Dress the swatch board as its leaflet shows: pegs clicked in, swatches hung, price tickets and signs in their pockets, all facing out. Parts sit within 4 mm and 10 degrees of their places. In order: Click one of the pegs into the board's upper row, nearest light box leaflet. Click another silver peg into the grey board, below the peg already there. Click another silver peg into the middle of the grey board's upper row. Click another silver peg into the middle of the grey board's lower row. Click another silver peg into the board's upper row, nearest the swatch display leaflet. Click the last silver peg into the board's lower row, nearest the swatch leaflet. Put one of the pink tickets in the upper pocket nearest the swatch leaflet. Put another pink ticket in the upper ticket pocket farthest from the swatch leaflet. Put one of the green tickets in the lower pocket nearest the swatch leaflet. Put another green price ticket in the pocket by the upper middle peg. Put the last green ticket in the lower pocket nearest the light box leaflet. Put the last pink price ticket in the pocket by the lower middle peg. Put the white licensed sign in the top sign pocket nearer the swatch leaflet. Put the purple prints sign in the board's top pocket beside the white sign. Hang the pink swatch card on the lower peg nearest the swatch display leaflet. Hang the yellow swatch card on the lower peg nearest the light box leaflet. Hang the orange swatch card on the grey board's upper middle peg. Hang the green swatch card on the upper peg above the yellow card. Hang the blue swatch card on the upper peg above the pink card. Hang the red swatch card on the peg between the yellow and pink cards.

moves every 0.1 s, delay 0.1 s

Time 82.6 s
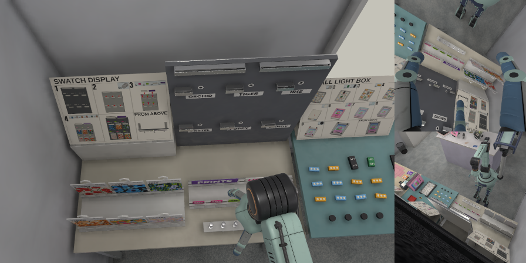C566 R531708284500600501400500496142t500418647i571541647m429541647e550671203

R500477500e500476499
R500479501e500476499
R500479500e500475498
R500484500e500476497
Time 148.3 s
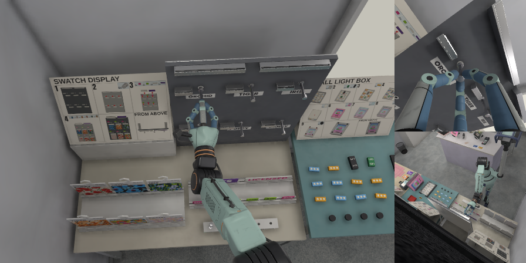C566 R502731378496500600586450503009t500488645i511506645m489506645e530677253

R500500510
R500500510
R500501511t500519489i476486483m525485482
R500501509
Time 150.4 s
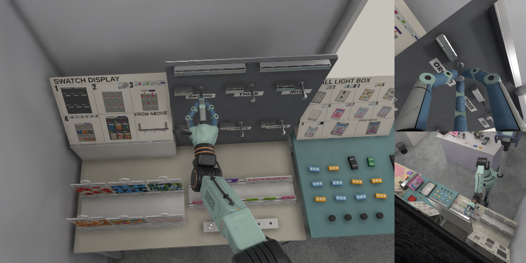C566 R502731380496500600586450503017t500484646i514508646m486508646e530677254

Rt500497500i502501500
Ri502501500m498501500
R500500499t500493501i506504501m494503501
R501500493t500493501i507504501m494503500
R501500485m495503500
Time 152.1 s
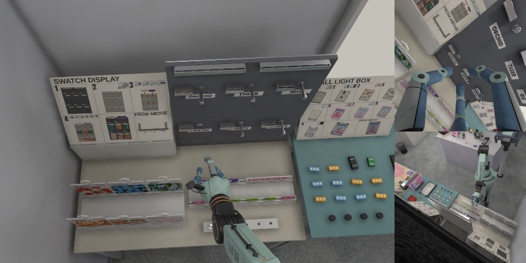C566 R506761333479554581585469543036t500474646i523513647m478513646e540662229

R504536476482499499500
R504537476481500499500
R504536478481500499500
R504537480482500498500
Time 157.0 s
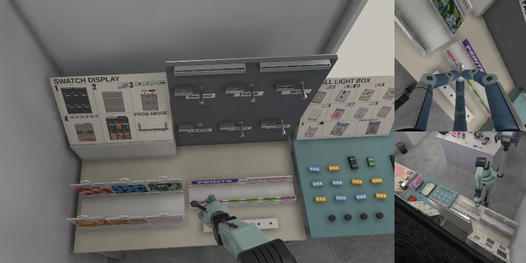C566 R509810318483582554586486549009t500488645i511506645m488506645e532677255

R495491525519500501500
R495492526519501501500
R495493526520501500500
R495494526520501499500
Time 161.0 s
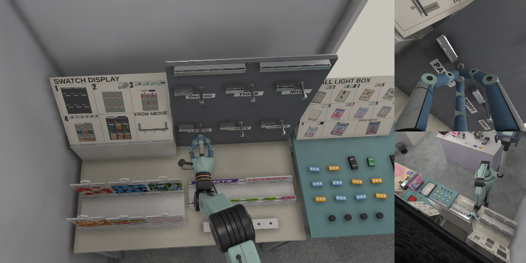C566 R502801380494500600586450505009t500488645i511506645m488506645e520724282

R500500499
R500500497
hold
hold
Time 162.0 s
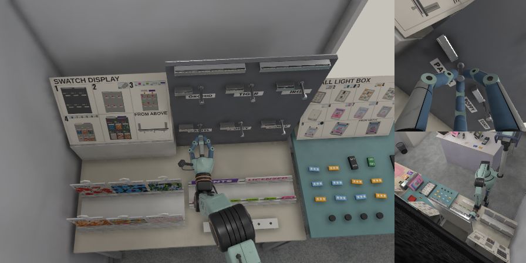C566 R502801380494500600586450505015t500486646i513508646m486508646e520723282

hold
Rt500497500i503501500m498501500
Rt500497501i503501501m498501501
R500500499t500492501i507504501m493504501
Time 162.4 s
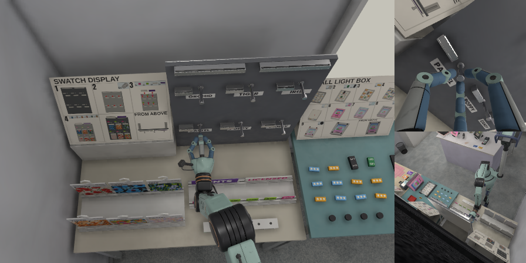C566 R502801380494500600586450505021t500482645i516509646m484509646e520723282

R500500493t500491501i508505501m492504501
R501500485
R502500473
R501502463499500500500t500498500
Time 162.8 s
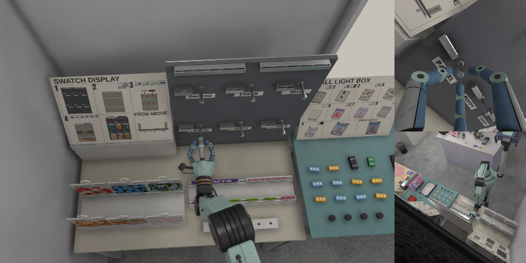C566 R502801373494500600586450505038t500473646i523514647m476513647e519721281

R500506456496500500500
R500510451494501500500
R499514449493501500500
R498519451493501500500
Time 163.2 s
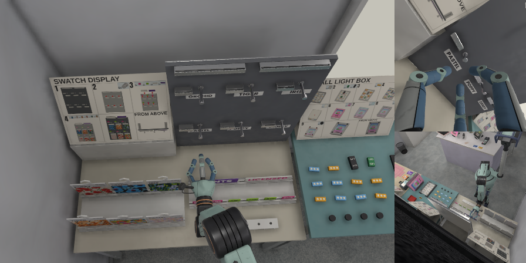C566 R502806352494508600586450509040t500472646i524514647m476513647e514715277

R496524455493500499500
R495530458493500499500
R496537463492501500500
R497541470493501500500
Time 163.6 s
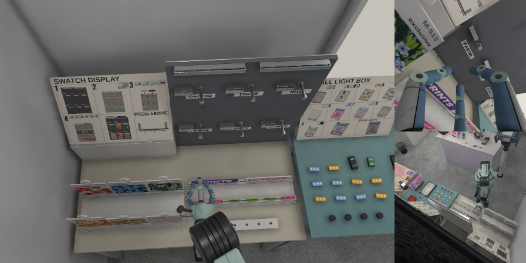C566 R500819334495519598586451514040t500472646i524514647m476514647e506720275

R498541481494500499500
R498538491496500500500
R499530496
R500521498499500500500
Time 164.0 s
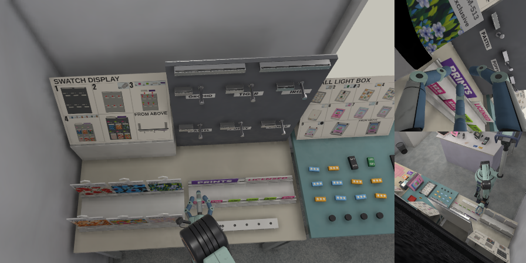C566 R499836328495525597586452517040t500472646i524514647m476513647e501734276

R501509500
R501503500
hold
hold
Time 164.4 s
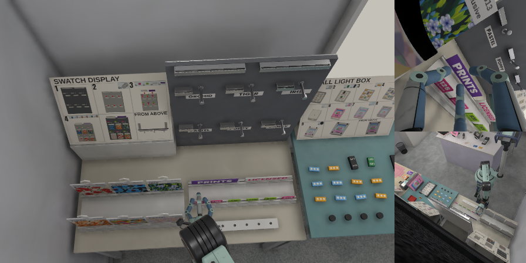C566 R499838328495525597586452517040t500472646i524514647m476513647e501736276

Rt500487500i491495500m490506500
Rt500481500i488492496m489507500
Rt500481500i485491494m489507500
Ri485491492m493504500
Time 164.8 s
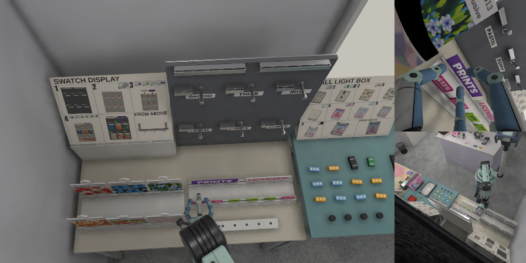C566 R499838328495525597586452517050t500456647i514508644m467519647e501736276

Rt500496500i487493493
Ri488493494m498501500
Ri489494494
hold
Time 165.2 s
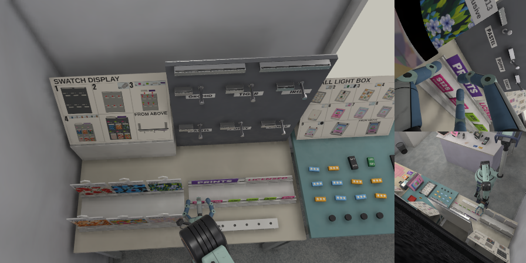C566 R499838328495525597586452517045t500452646i499500637m463521647e501736276

Ri495497497
hold
hold
R500504499
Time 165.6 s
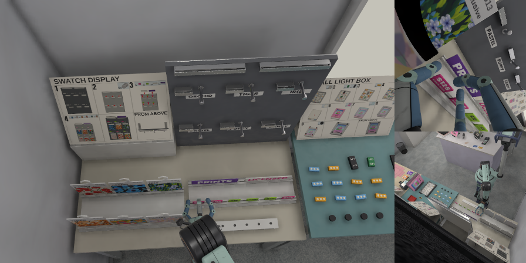C566 R499838328495525597586452517049t500452646i494497634m463521647e501736276

R500509498500500499500
R500510498
R501509499
R501506500
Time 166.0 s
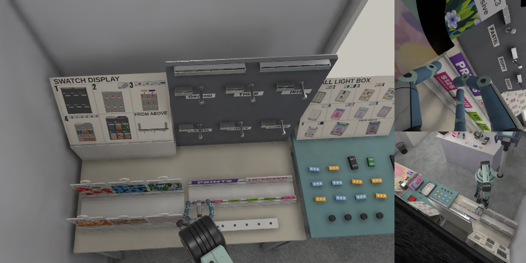C566 R499842327495525597586451517049t500452646i494497634m463521647e501740277

hold
hold
Rt500511500m508496500
hold
Rm507496500
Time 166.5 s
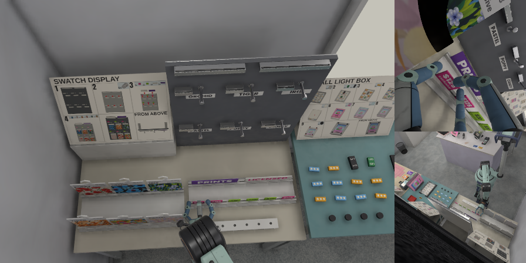C566 R499843327495525597586451517041t500459647i494497634m468519647e501741277

hold
hold
Rt500502500m502498499
Rt500503500m503497499
Rt500504500m504496499
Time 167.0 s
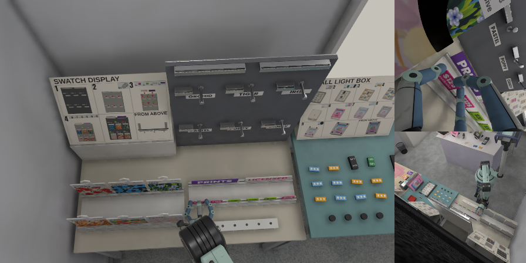C566 R499843327495525597586451517037t500462647i494497634m470518647e501741277

Rt500505500
Rt500505499m504495499
hold
hold
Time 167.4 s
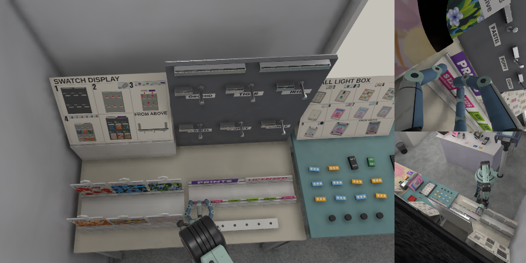C566 R499843327495525597586451517036t500463647i494497634m471518647e501741277

R500493500
R500484500
R499473501
R499464502
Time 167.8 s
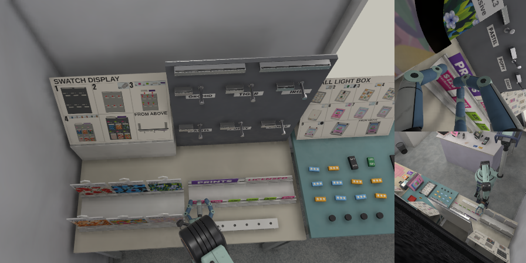C566 R499838327495526597586451517036t500463647i494497634m471518647e501734276

R499455504
R498449507499501501500
R498447509
R497447511500500501500
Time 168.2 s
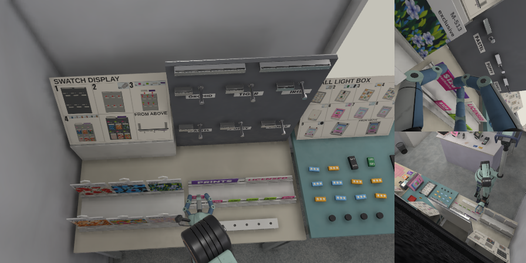C566 R499817330495526596586452517036t500463647i494497634m471518647e506711270

R496447513
R496447514500500501500
R496447514
R496448515500500501500
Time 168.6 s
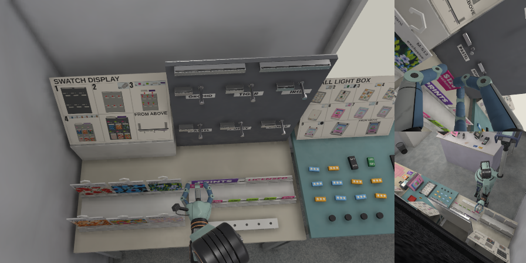C566 R497794335495526596587453517036t500463647i494497634m471518647e514690260

R495450515
R495449516500500501500
R495448518
R495448519500500501500
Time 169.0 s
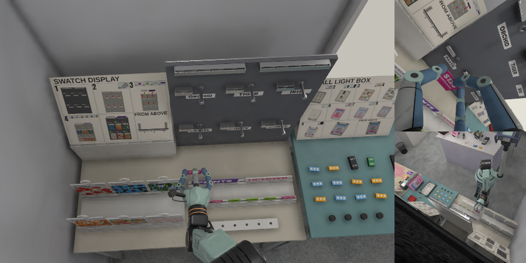C566 R495771342494526596587454517036t500463647i494497634m471518647e522676249

R495449519
R495451519499500501500
R495451521499500502500
R495452522
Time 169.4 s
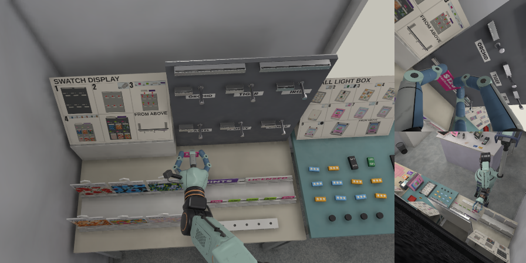C566 R493749350494527596588456518036t500463647i494497634m471518647e529668239

R494451525
R494453527500499501500
R494455530
R495459533500500501500
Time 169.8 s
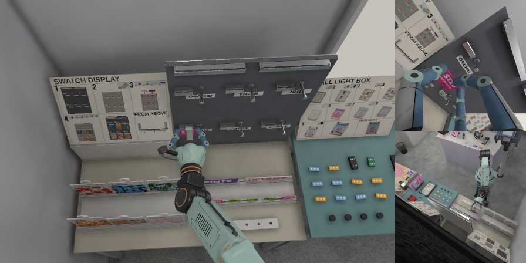C566 R491728362493527596589457518036t500463647i494497634m471518647e532666237

R495465539500500501500
R495472543
R495484542
R497494537
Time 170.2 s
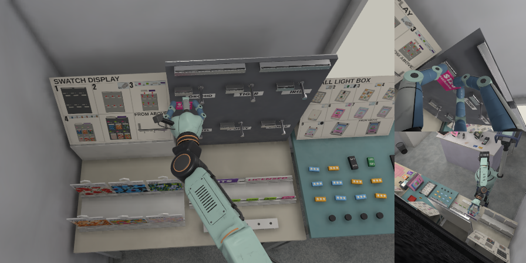C566 R489713379493527596589458518036t500463647i494497634m471518647e529672246

R498500527501500501500
R499502518
R500501509
R500501503
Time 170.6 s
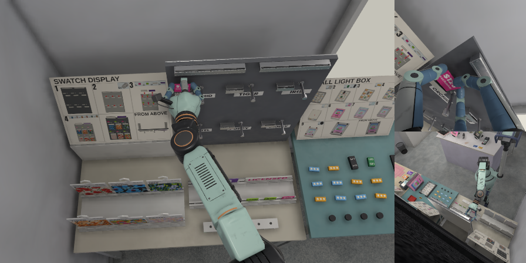C566 R488713389493527596589459518036t500463647i494497634m471518647e527677252

hold
hold
hold
hold
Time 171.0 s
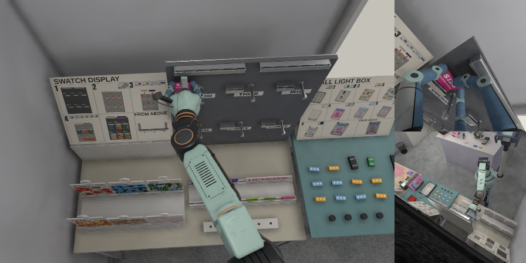C566 R488713390493527596589459518036t500463647i494497634m471518647e527677252

hold
R501501499
R503503499501501501500
R503503499
R501503500
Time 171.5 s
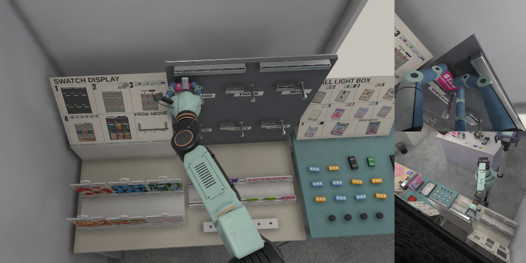C566 R489714389493526596590459517036t500463647i494497634m471518647e528677252

R500502500
R500503500
hold
R501502500
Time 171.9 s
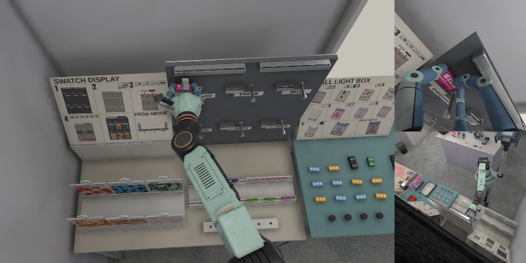C566 R489715389493526596590459517036t500463647i494497634m471518647e527677252

R502502500
R502502500
R501501500500500499500
R500501500500500498500
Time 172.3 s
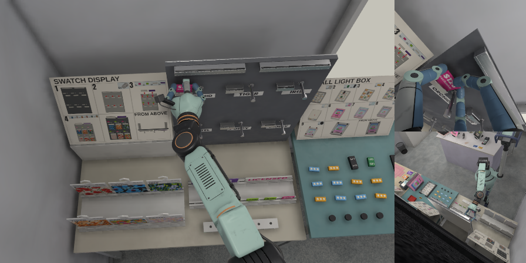C566 R489716389494526596590459517036t500463647i494497634m470517647e528677252

R499502500500500497500
R498503500501500497500
R498504500501500497500
R498505500500500496500
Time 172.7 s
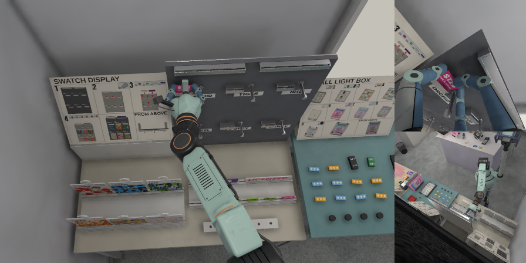C566 R489717389495525597588455517036t500463647i494497634m470517647e527678253

R498504500500500496500
R498504500500500497500
R499503500500500498500
hold
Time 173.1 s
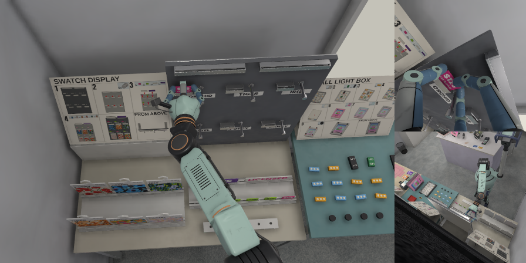C566 R488718389496525597585451517036t500463647i494497634m471518647e526678253

R500500500
hold
hold
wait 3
R500500500500500501500t500489500m492504500
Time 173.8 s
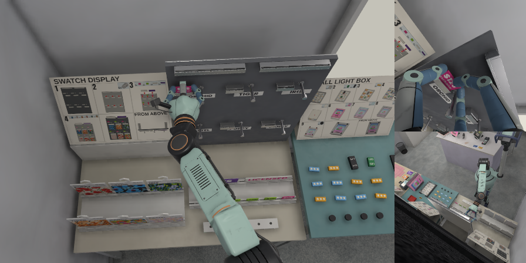C566 R488718389496525597585451517036t500463647i494497634m471518647e526678253

Rt500479499m488507500
Rt500478499m488507500
Rt500488499m493504500
Rt500502500m500499500
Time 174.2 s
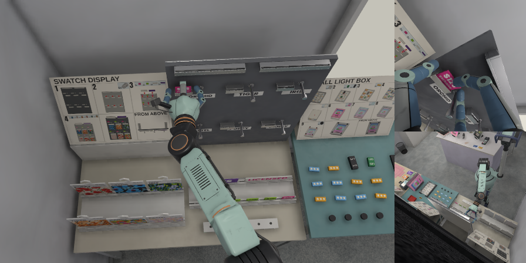C566 R488718389496525597586451517058t500442646i494497634m460524647e526678253

Rt500508501m503498500
Rt500508501m503498500
hold
Rt500502500
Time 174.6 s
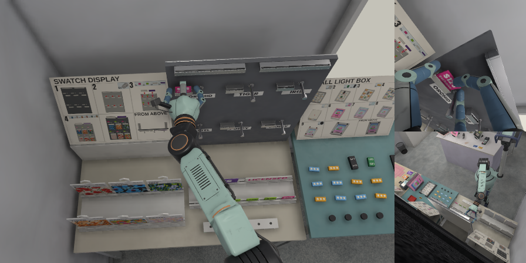C566 R488718389496525597586451517051t500451647i494497634m462522647e526678253

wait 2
R500498499
R500496498
R501496492
R501497484
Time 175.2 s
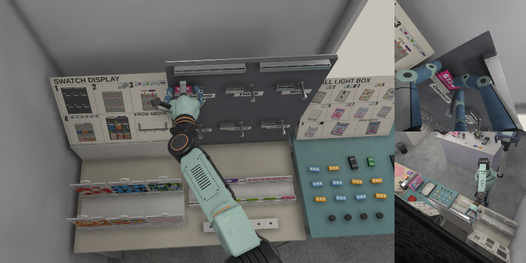C566 R488717388496525597586451517050t500451647i494497634m462522647e527677252

R502498472
R503501463
R506510458
R510520457
